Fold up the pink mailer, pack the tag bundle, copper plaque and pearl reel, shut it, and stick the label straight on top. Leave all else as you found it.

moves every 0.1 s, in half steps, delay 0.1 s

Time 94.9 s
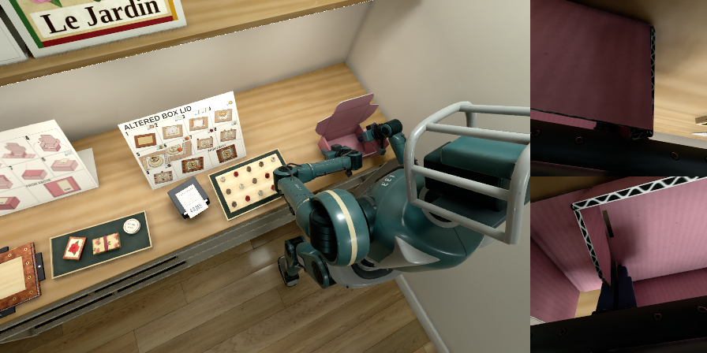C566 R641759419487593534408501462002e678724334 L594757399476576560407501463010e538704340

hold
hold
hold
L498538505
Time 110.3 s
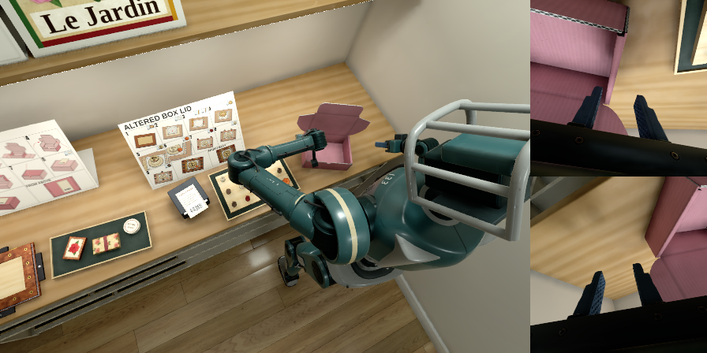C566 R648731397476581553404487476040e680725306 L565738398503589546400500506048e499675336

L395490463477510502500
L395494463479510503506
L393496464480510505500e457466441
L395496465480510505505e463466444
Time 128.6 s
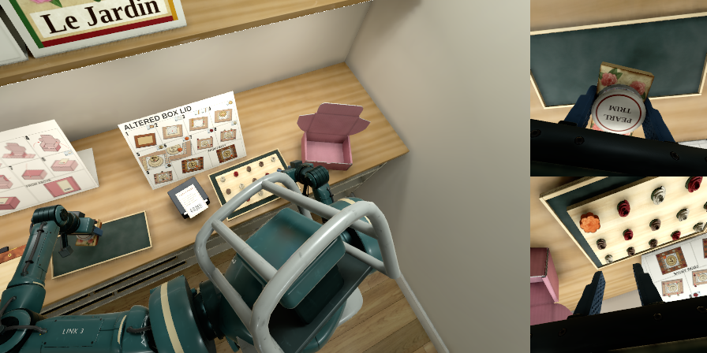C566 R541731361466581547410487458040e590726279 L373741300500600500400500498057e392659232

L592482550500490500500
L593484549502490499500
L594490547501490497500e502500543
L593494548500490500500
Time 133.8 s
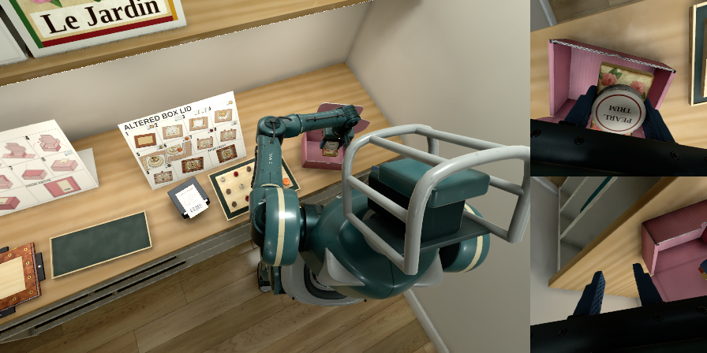C566 R640731366491581558401487504040e645726271 L591732389500600500400500503057e521668363

L512524521
L520548539500502500500
L521566536
L515572522
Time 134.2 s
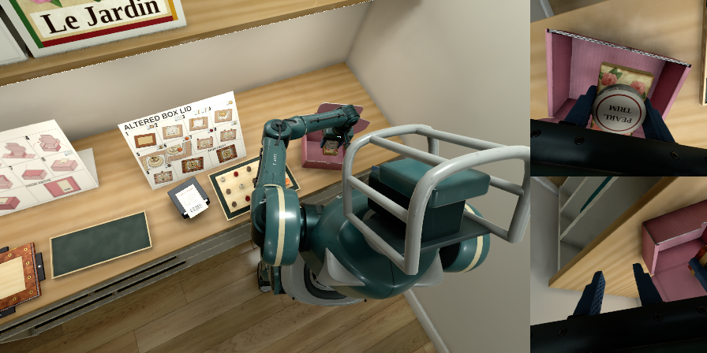C566 R640731366491581558401487504040e645726271 L593739394500600499400500504057e526670362

L506576508
L501572502
L500560500
L500546500
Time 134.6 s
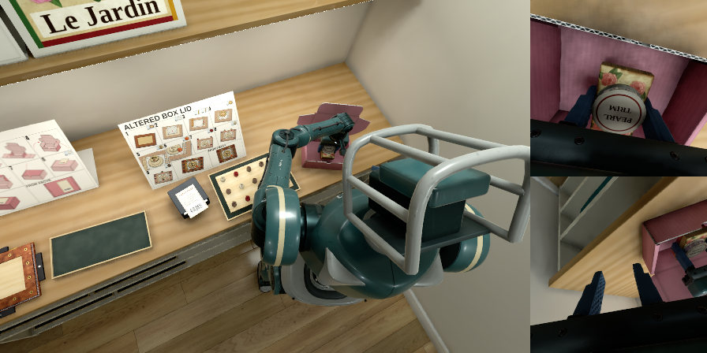C566 R640731366491581558401487504040e645726271 L594754396500600500400500504057e533678358

L500536500
L500528500
L500516500
hold
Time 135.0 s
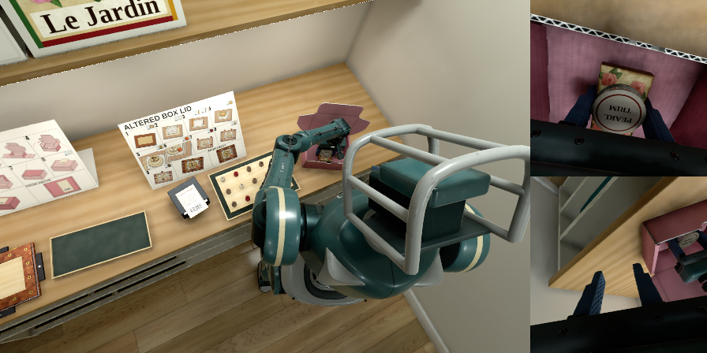C566 R640731366491581558401487504040e645726271 L595761396500600500400500504057e536682356

hold
R497494517499486498500 L500504500500500500513
R495486533497470495500 L500496500
R496482544497464493500 L500458500e486474517
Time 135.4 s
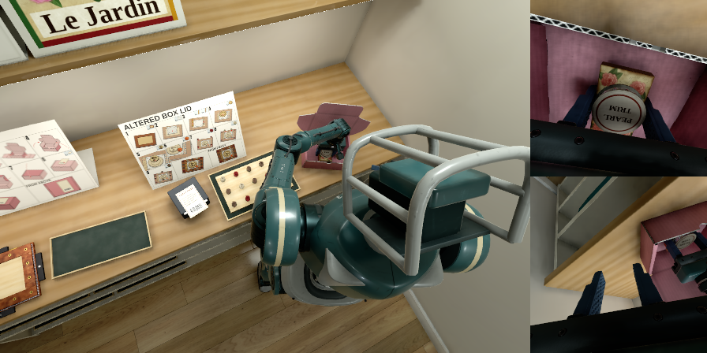C566 R640731368488581557401488498040e647726272 L595761396500600500400500504063e536682356

R495482542497464493500 L498412501e470450530
R494480540497464495500 L492388502500504500500
R494480540497464495500 L482392499502510499497
R495482542497464495500 L461414502505522496500
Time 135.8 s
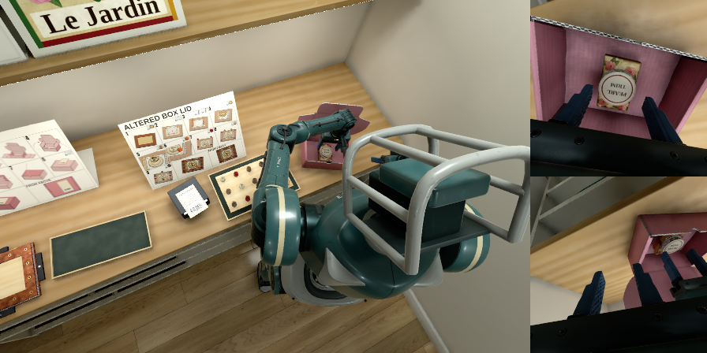C566 R638727377478583551404492472040e656724287 L594744396501600500400501506070e530674360

R494482540497464495503 L443440505506532493500
R494480540497464495500 L432462505506536493500
R496482539497464493500 L431472503506538493495
R496482539498464492500 L434476504507538492500e416480495
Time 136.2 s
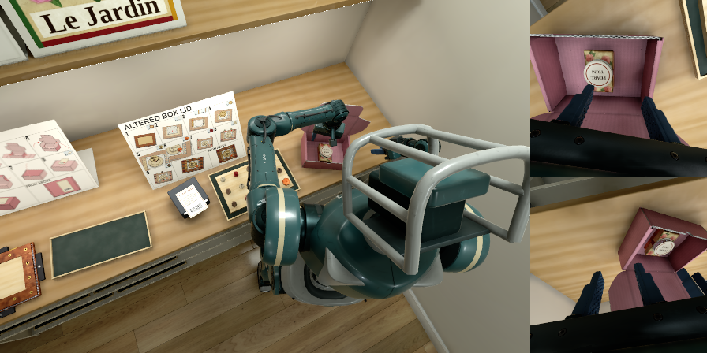C566 R637723386470586542415495448043e662720301 L582732397506600505404504528063e514668363

R496482539499464494500e527464558 L434476504507538492500e418482489
R496480539497464495500e535456557 L433478502506538493500e422486483
R499480540497464495500e538450557 L433476502506538493496
R498482538497464495500e524454557 L434476504507538492500
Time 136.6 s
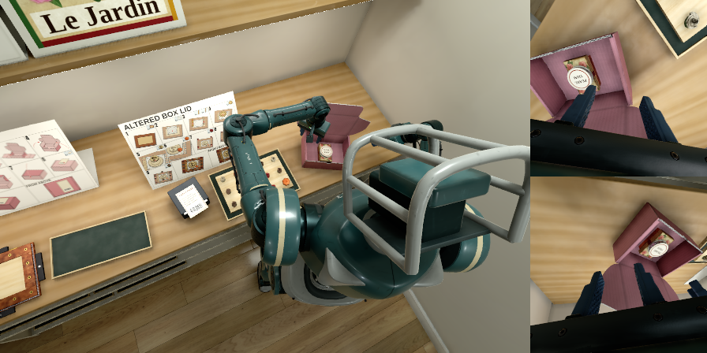C566 R637719394464588531431498428043e668712314 L568727397513599507416507554059e496665360

R498482538497464495500e514454555 L436476505507538492497
R496482539498464492500e506452557 L447476509506538493500
R498482538498466492503e506450555 L460476514506538493500
R498482538497466495500e499450555 L475476523507538492500
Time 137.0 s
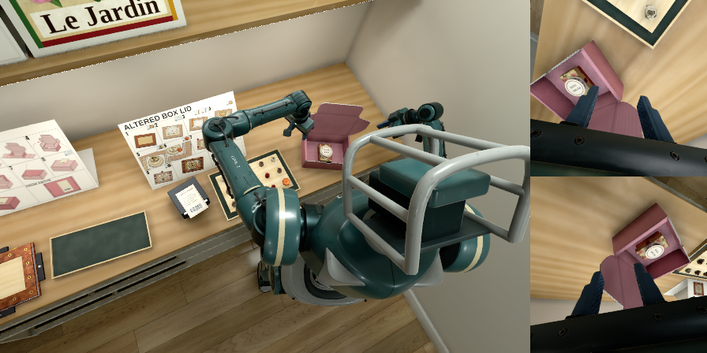C566 R636716402462590519452499412043e672702326 L556722399521597508435508575055e482662355

R499482540497464495500e496448553 L487478528507536492496
R497482541497464495500 L495476533507536492500
R499482536499468494500 L503476536507538492497
R499488522500480496500 L509476538507538492500
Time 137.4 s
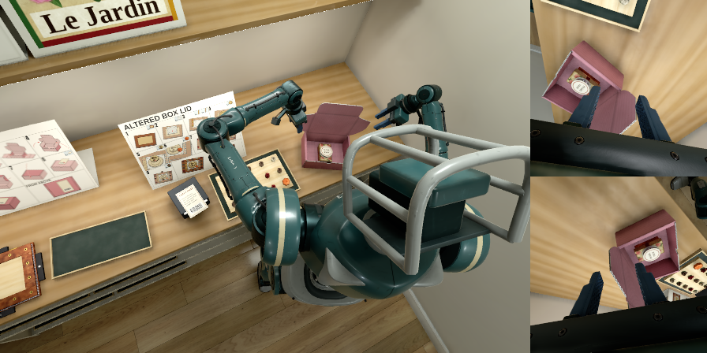C566 R636712411462592507476498403046e670691337 L553717405529596507457506590048e479661354

L511476539507538492500
L513476538507538492500
R500500500500500500500 L512476536507536492500
R500500500 L506486523506522495500
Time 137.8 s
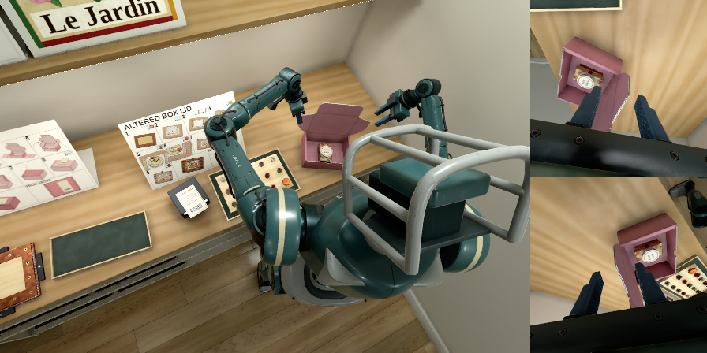C566 R636711412463593505482498402046e669688341 L556712413536593503484503599048e484661356

L502494510504508498497
L498500501500500500497
L500500500500500500500
hold
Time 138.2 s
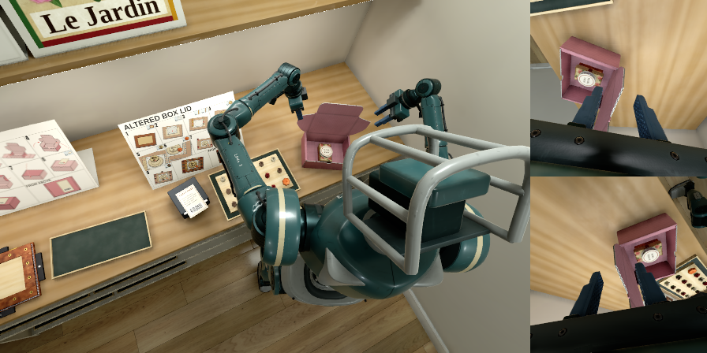C566 R636711412463593505482498402046e668688341 L556710415537593502491502600045e486661358

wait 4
L497502499
hold
hold
hold
